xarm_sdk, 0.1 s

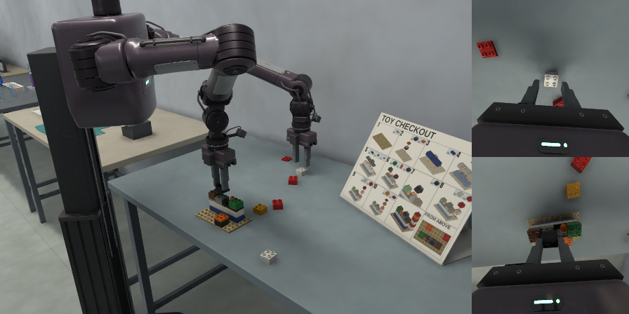R 310 6 111, 0 0 -100, 62 -78 0, 30. L 601 283 52, 0 0 -100, 58 -82 0, 44. Base. Camera 376 -1151 658, -1 93 -37, 100 -1 -7
right.set_servo_cartesian([310.0, 6.3, 111.2, 180.0, 0.3, 38.5])
right.set_gripper_position(235)
left.set_servo_cartesian([600.7, 283.1, 52.1, -180.0, 0.2, 35.3])
left.set_gripper_position(343)
base.move(0.0, 0.0, 0.0)

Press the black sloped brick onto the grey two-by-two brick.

right.set_servo_cartesian([308.2, 8.5, 106.6, 180.0, 0.4, 41.5])
right.set_gripper_position(0)
left.set_servo_cartesian([600.8, 283.2, 51.7, -179.9, 0.2, 35.2])
base.move(0.2, -0.1, 0.0)
